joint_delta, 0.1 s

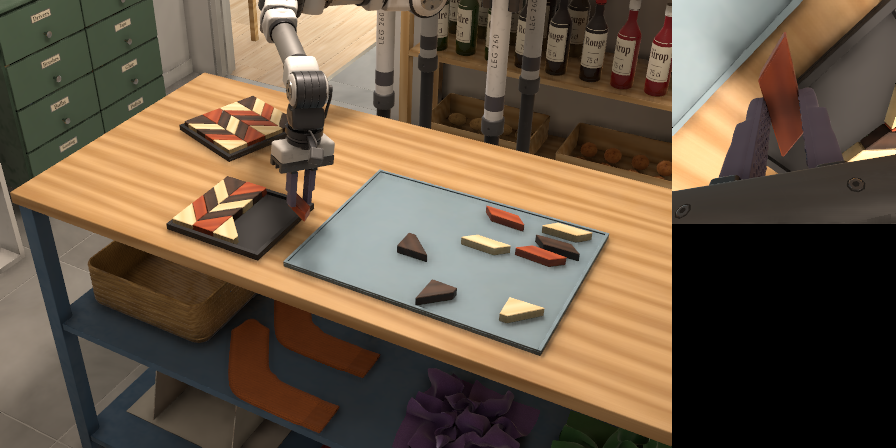R joints 34 101 -101 81 -84 79 -13, 854 48 79, 11 -6 -99, 86 -50 12, 23. Torso joints 626. Base. Camera 2058 855 1009, -71 -43 -56, -50 86 -2

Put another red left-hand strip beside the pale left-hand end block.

R513494484439487493509490 B500500500
